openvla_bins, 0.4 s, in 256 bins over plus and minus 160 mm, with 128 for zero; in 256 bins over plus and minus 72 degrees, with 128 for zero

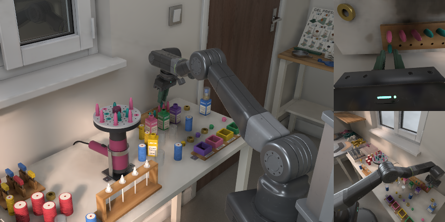R -23 -54 1796, -18 81 56, -62 34 -70, 20. Base. Camera 831, 2 -89 -46

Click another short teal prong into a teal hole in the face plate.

128 140 134 128 128 128 46 128 128 128
